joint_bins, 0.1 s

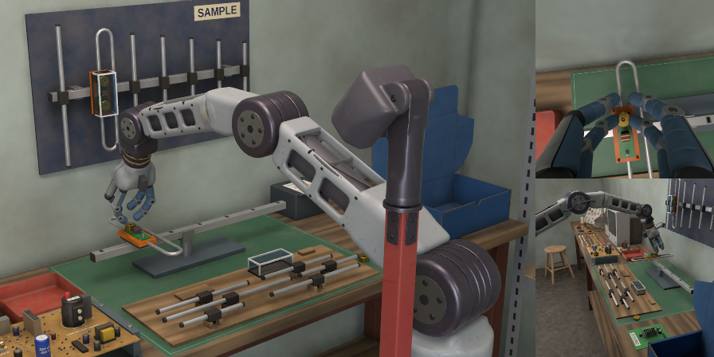R joints -7 58 48 -7 50 106, 1160 80 140, 41 -5 -91, -10 -99 1, 11, tips 18 -13 147, 18 13 147, -18 13 147, -18 -16 148. Torso joints 318. Base. Camera -452 968 806, 74 -60 -31, -63 -78 0

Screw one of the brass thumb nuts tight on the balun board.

132 129 125 150 132 81 21 128 128 128 128 128 128 128 128 128 128 128 128 128 128 128 128
